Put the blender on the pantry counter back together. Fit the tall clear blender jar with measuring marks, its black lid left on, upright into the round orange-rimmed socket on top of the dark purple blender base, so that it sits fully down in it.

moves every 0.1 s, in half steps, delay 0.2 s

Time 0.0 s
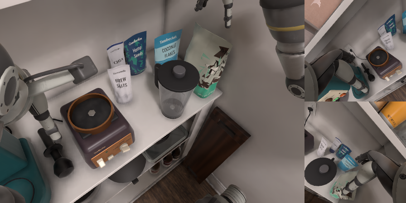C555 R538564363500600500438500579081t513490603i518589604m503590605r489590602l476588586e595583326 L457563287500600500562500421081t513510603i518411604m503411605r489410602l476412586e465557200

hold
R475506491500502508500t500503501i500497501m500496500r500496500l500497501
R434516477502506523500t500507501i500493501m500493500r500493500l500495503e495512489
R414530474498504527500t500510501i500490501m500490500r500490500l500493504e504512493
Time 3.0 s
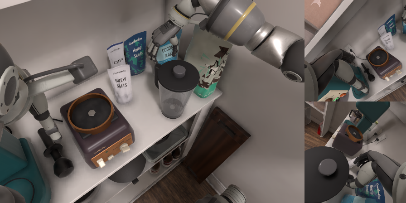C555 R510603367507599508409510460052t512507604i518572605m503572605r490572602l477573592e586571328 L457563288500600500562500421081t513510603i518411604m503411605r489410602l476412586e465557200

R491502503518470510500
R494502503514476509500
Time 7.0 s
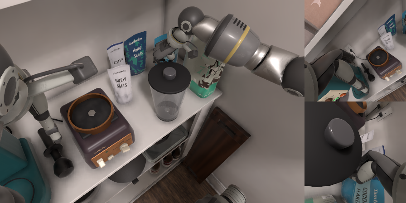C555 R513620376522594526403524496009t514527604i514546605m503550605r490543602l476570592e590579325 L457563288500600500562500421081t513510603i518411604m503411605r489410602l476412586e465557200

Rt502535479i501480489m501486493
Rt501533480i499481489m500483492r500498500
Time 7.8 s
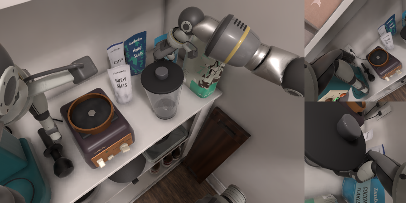C555 R512619376521594525403523497002t515531602i514542604m503548605r489542603l476570592e590580325 L457563288500600500562500421081t513510603i518411604m503411605r489410602l476412586e465557200

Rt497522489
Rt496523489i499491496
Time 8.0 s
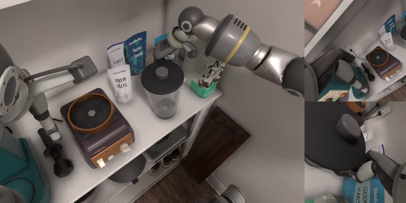C555 R513619376521594525403523497001t516531603i518541603m502548605r489542602l476570592e590580325 L457563288500600500562500421081t513510603i518411604m503411605r489410602l476412586e465557200

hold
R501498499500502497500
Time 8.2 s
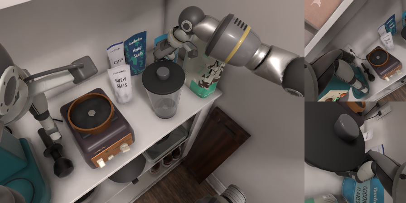C555 R513619376521594525403523497002t515531603i518541603m502548605r489542602l476570592e590580325 L457563288500600500562500421081t513510603i518411604m503411605r489410602l476412586e465557200

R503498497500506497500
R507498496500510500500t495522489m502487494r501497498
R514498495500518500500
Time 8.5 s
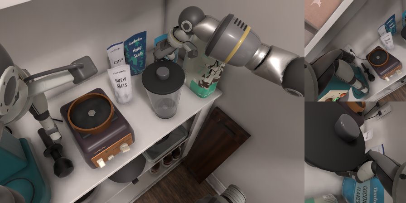C555 R513619376522594525403524498002t515531603i518541604m502548605r489542602l476570592e590580325 L457563288500600500562500421081t513510603i518411604m503411605r489410602l476412586e465557200

R519498490500524500500
R523498486499528499500t495524488r501496498
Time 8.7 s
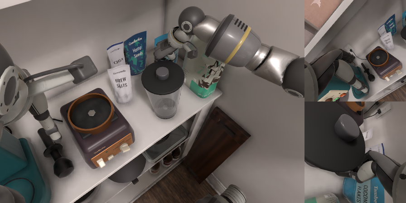C555 R514619375523594524403523503002t515531603i518541604m504548605r489542602l476570592e592581325 L457563288500600500562500421081t513510603i518411604m503411605r489410602l476412586e465557200

R524498485499532499500t496528485i499488494m499487493
R524498482500534497500t497531482i499486492m499485492e521516496
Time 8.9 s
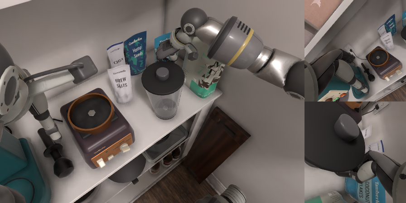C555 R516619374525594522403523512002t515531603i518541604m505548605r489542602l476570592e594584324 L457563288500600500562500421081t513510603i518411604m503411605r489410602l476412586e465557200

R523500481500536497500t498532481i499485492
R522500479500536500500t498532481
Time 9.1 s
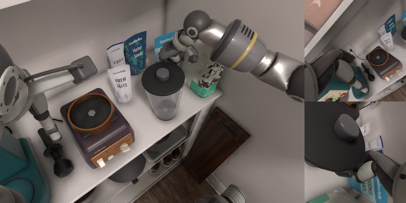C555 R519619372528594518406523525001t515531603i517541603m505548605r489542602l476570592e597586324 L457563288500600500562500421081t513510603i518411604m503411605r489410602l476412586e465557200

R520500478500534500500r501495498
R519500476499534499500t496527486i500490495m502486493
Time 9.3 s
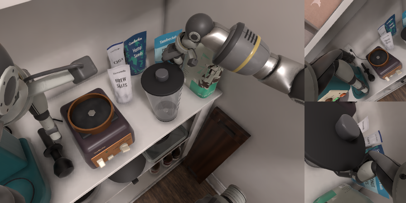C555 R521619370530594515410523537001t515531602i517541603m502548605r489542602l476570592e598588322 L457563288500600500562500421081t513510603i518411604m503411605r489410602l476412586e465557200

R516500476499534499500r502495498
R515498475499534499500t496527486
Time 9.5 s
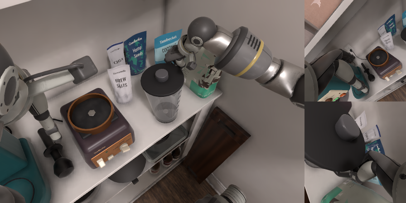C555 R524619368531594511416523549001t514531602i517541603m502548605r489542602l476570592e600590321 L457563288500600500562500421081t513510603i518411604m503411605r489410602l476412586e465557200

R515500475499534499500i502487494r503491495
R513500473500530500500t496528485
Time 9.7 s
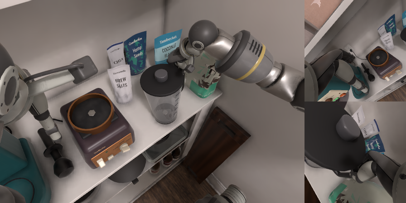C555 R525619365532594506422523559001t514531603i515541603m502548605r489542602l476570592e600592319 L457563288500600500562500421081t513510603i518411604m503411605r489410602l476412586e465557200

R513502473501526501500
R513504473503522503500t496531482m503485492
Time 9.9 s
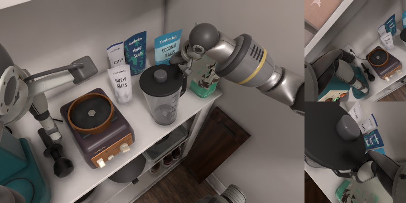C555 R527619362533594502431523568001t514531603i516541603m502548605r490542602l476570592e600594318 L457563288500600500562500421081t513510603i518411604m503411605r489410602l476412586e465557200

R513504476504518504500t496533480i500487493r501492495
R513506479506514506500
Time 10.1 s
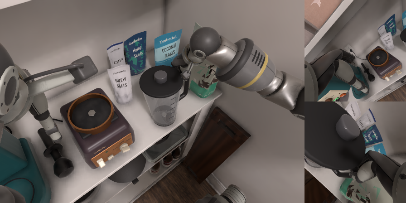C555 R529619359532595500437521575001t515530603i516541603m502547604r491542602l476570592e601596316 L457563288500600500562500421081t513510603i518411604m503411605r489410602l476412586e465557200

R512506483506508506500
R510506485504504504500
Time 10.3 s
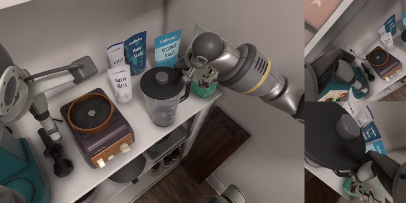C555 R530620356529596501441518579001t514531603i517540603m501547604r491542602l476570592e603598314 L457563288500600500562500421081t513510603i518411604m503411605r489410602l476412586e465557200

R507506487504502504500t495532481i500488494r500492495
R504504493
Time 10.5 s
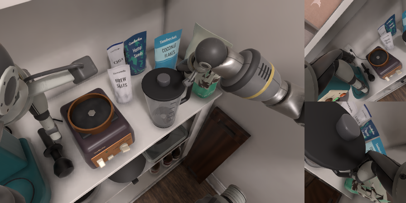C555 R531620355527596502443514581000t514531603i517540603m501547604r491542602l476570592e605600313 L457563288500600500562500421081t513510603i518411604m503411605r489410602l476412586e465557200

R503504497500500500500
hold
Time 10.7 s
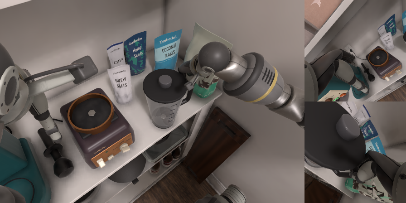C555 R532621353525597504443512581000t514531603i516540603m501547604r490542601l476570592e606601312 L457563288500600500562500421081t513510603i518411604m503411605r489410602l476412586e465557200

Rm503484491r502492495
hold
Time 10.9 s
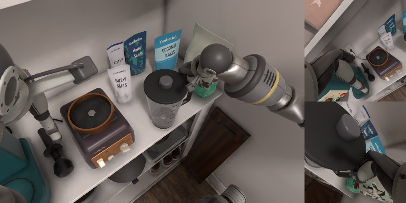C555 R532621353525597504443511582001t514531603i516541603m501548604r489542601l476570592e607601312 L457563288500600500562500421081t513510603i518411604m503411605r489410602l476412586e465557200

hold
R499500499t497517492i501493497m500491496r501496498
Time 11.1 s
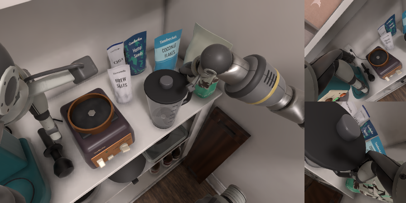C555 R532621353525597504443511582001t514531603i516541603m503548604r489542601l476570592e607601312 L457563288500600500562500421081t513510603i518411604m503411605r489410602l476412586e465557200

Rt499500500i500499500m499499500r499500500
Rt500499500i500501500m499500500l500501500
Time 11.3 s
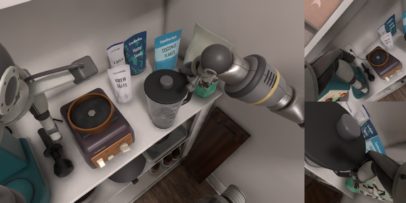C555 R532621353525597504443511582001t514531603i516541603m504548605r490542601l476570592e607601312 L457563288500600500562500421081t513510603i518411604m503411605r489410602l476412586e465557200

Rm499501500r500501500
Rt499501500i500501500m499501500r500501500l501500500
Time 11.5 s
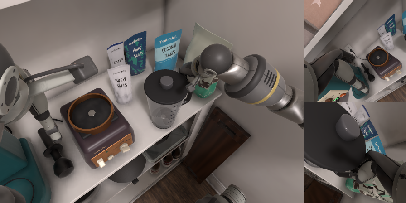C555 R532621353525597503443512582004t515528603i516542604m503548605r489542601l476571592e607601312 L457563288500600500562500421081t513510603i518411604m503411605r489410602l476412586e465557200

Rt499500500m499501500r500502500l501500500
R497500500500500500500t498496500i499505500m499505500r500505500l500505499
Rt498489500i499516500m500511499r500514501l500508498
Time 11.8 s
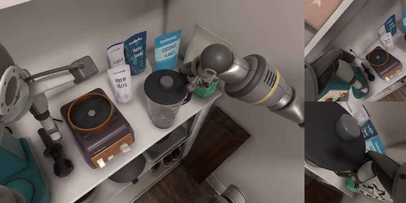C555 R532621353525597503443512582006t515528603i516543604m502550605r489543601l476571592e607601312 L457563288500600500562500421081t513510603i518411604m503411605r489410602l476412586e465557200

R499500499t498485501i501522500m501515500r500519500l500509497
Rt499486501i502526499m502513500r502524499l500508497
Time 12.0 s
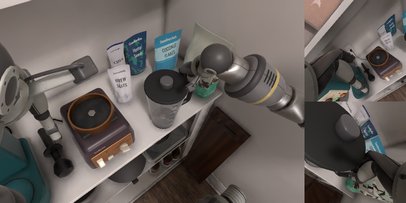C555 R532621353525597503443512582014t513524603i515548604m501554605r489548601l475576591e607601312 L457563288500600500562500421081t513510603i518411604m503411605r489410602l476412586e465557200

Rt500488501i503524498m501511501r501516500l501508496
Rt500490500i503521497m501508500r500511501l501507496
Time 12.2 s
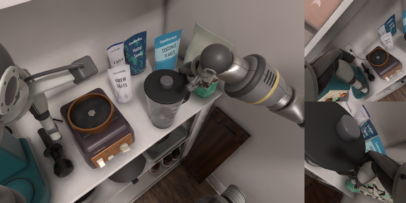C555 R532621353525597503444512582037t512515604i516564604m502564605r489562601l476581589e607601312 L457563288500600500562500421081t513510603i518411604m503411605r489410602l476412586e465557200

Rt500494500i503514498r500504501
Rt500498500i502507500
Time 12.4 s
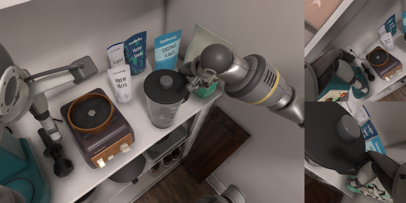C555 R532621353525597503443512582053t513508604i518579602m503569605r490571602l476585587e607601312 L457563288500600500562500421081t513510603i518411604m503411605r489410602l476412586e465557200

Ri501500501m500501500
Ri500496502
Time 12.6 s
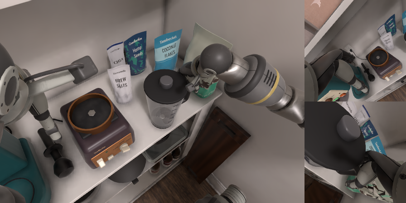C555 R532621353525597503443512582060t512506604i519585602m503572605r490573602l477586587e607601312 L457563288500600500562500421081t513510603i518411604m503411605r489410602l476412586e465557200

Ri499493502l500501499
Ri499492502
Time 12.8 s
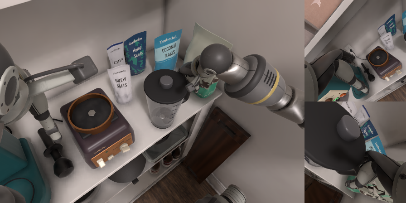C555 R532621353525597503443512582059t512506604i519584603m503572605r490573602l477586587e607601312 L457563288500600500562500421081t513510603i518411604m503411605r489410602l476412586e465557200

R500498500i499492502l499500500
Ri500493502l499500500
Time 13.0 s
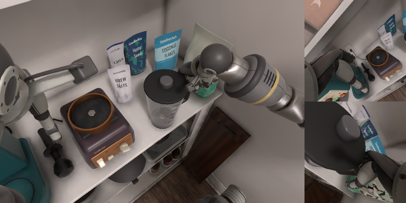C555 R532621353525597503444512582057t512506604i518579604m503572605r490573602l477585587e606601312 L457563288500600500562500421081t513510603i518411604m503411605r489410602l476412586e465557200

Ri500494501
Ri500495501l499500500
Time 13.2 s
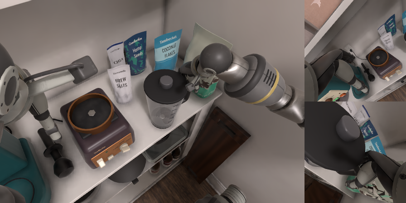C555 R532621353525597503444512582054t512506604i518575605m503572605r490573602l477584588e606601312 L457563288500600500562500421081t513510603i518411604m503411605r489410602l476412586e465557200

R499488499500504503500l499500500
R494466500500510508500l500499500
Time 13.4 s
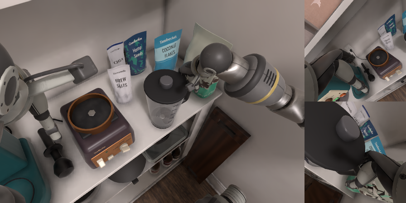C555 R532621353525597503444512582053t512506604i518572606m503572605r490573602l477583588e606601312 L457563288500600500562500421081t513510603i518411604m503411605r489410602l476412586e465557200

R493448501498518516500
R491438503495524521500i500502499l501500500
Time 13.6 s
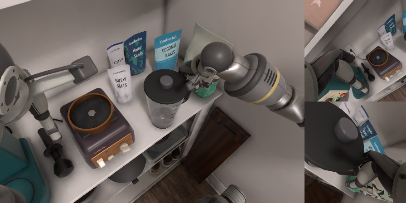C555 R531618353522597502446510584052t512506604i518570606m503572605r490573602l476582589e605600312 L457563288500600500562500421081t513510603i518411604m503411605r489410602l476412586e465557200

R494444500492524524500l500501500
R500458497491524525500l499500500
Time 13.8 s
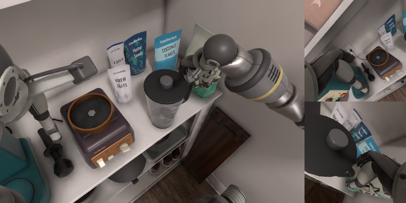C555 R530611353514599499453508588052t513506604i518570606m503572605r490573602l477580590e603600312 L457563288500600500562500421081t513510603i518411604m503411605r489410602l476412586e465557200

R507474493488522525500e504510490
R509484492487522527500l500498501e520508498
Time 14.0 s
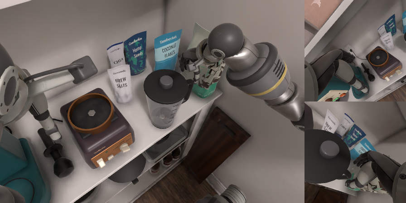C555 R530606353504600495460507592053t513506604i518572605m503572605r490573602l477581590e602600311 L457563288500600500562500421081t513510603i518411604m503411605r489410602l476412586e465557200

R510490490485522528500l500498501e526510498
R510492490487520529500l500497501e522516485
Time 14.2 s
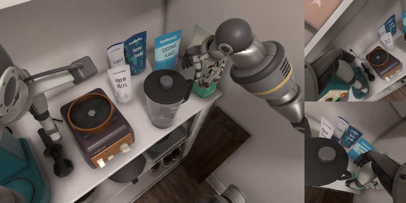C555 R530604352494599490467508594053t513506604i518572605m503572605r490573602l476580590e604601310 L457563287500600500562500421081t513510603i518411604m503411605r489410602l476412586e465557200

R512492489488520528500
R510494487487520527500l500498501
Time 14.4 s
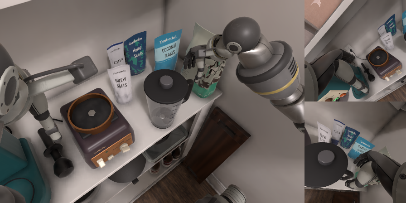C555 R531603351482597486474509596053t513506604i518572605m503572605r490573602l477578591e607603309 L457563288500600500562500421081t513510603i518411604m503411605r489410602l476412586e465557200

R510496487485520528500l500498501e527516485
R512496489487520529500e533514485
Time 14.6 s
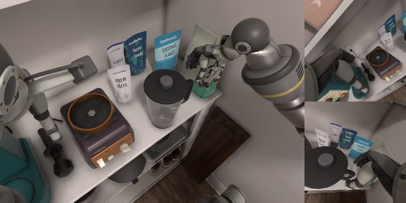C555 R532602349471594483480511597053t513506604i518572605m503572605r490573602l476577591e608606306 L457563287500600500562500421081t513510603i518411604m503411605r489410602l476412586e465557200

R512498489488518528500
R512500486490518529500
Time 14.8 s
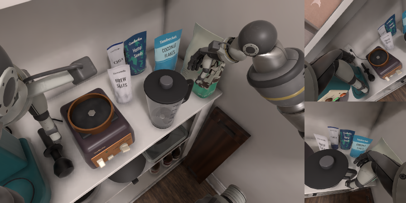C555 R533602348459589481486515598053t513506604i518572605m503572605r490573602l476575592e612607304 L457563288500600500562500421081t513510603i518411604m503411605r489410602l476412586e465557200

R513502485491518531500l500501500e530524460
R514504486492518532500e544520468
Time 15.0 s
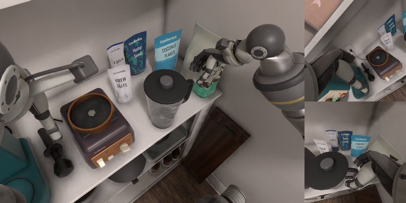C555 R534601346448583481491517598053t513506604i518572605m503572605r490573602l476575592e613610299 L457563288500600500562500421081t513510603i518411604m503411605r489410602l476412586e465557200

R516506488495518532500e543520458
R514510486497518531500
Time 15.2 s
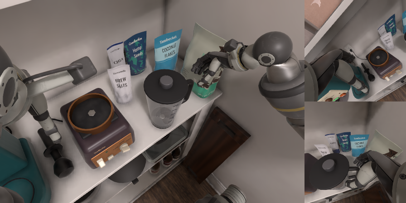C555 R535602345437576482496519598053t513507604i518572605m503572605r490573602l476575592e618612296 L457563287500600500562500421081t513510603i518411604m503411605r489410602l476412586e465557200

R513512485498518532500e520526420
R516516485499516534500e516526410
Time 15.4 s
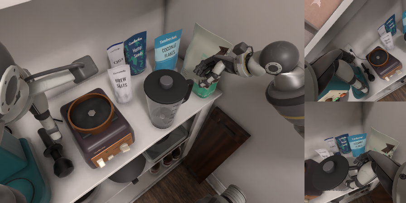C555 R536602344427567486500521598053t513507604i518572605m503572605r490573602l476575592e622615290 L457563288500600500562500421081t513510603i518411604m503411605r489410602l476412586e465557200

R517518486502516534500e522520410
R517520486504518533500e524512413
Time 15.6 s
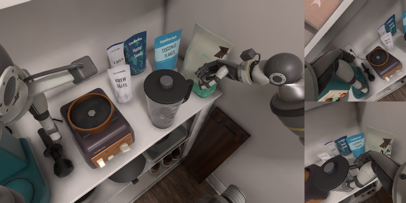C555 R537603342419557490503521598053t513507604i518572605m503572605r490573602l476575592e624617280 L457563287500600500562500421081t513510603i518411604m503411605r489410602l476412586e465557200

R517520486504518533500
R516522485506516533500
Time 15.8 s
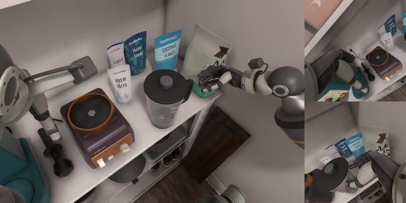C555 R539605341412547497507521598053t513507604i518572605m503572605r490573602l476575592e626619270 L457563288500600500562500421081t513510603i518411604m503411605r489410602l476412586e465557200

R516524485509516533500
R517526486509516533500
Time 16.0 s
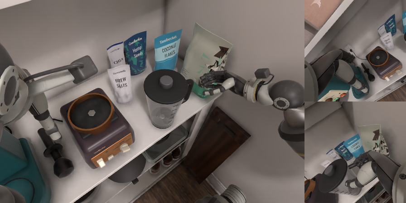C555 R541607339407536503510520598053t513507604i518572605m503572605r490573602l476575592e629619261 L457563287500600500562500421081t513510603i518411604m503411605r489410602l476412586e465557200

R516528488509514533500
R514530486512514533500
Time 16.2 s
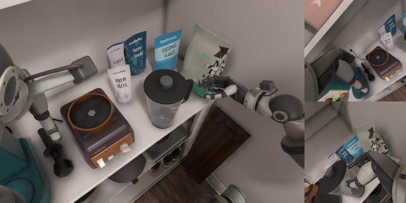C555 R542610338403524510514518597053t513507604i518572605m503572605r490573602l476575592e630619253 L457563288500600500562500421081t513510603i518411604m503411605r489410602l476412586e465557200

R514530486512516533500
R517530486512516533500
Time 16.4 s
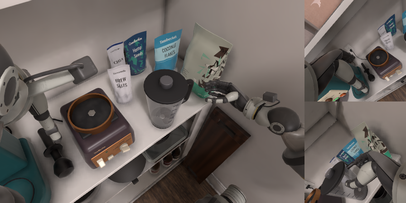C555 R544612337402511515517515597053t513507604i518572605m503572605r490573602l476575592e631617247 L457563288500600500562500421081t513510603i518411604m503411605r489410602l476412586e465557200

R516530488514514531500
R513528488512514530500
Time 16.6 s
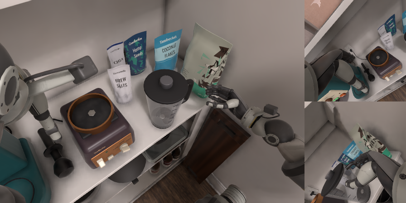C555 R546615335402498521521513597053t513507604i518572605m503572605r490573602l476575592e632616242 L457563287500600500562500421081t513510603i518411604m503411605r489410602l476412586e465557200

R512524489511512526500
R509518492508510520500e501500501
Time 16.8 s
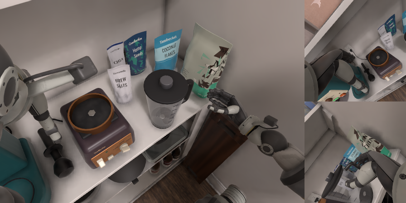C555 R547618334404486526525511596053t513507604i518572605m503572605r490573602l476575592e632616240 L457563288500600500562500421081t513510603i518411604m503411605r489410602l476412586e465557200

R507510496505506511500e504502507
R504506499504504507500e504502507
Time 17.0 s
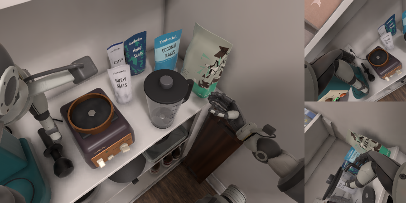C555 R548620333407478529527510596053t513507604i518572605m503572605r490573602l476575592e632616240 L457563287500600500562500421081t513510603i518411604m503411605r489410602l476412586e465557200

R501504499
hold
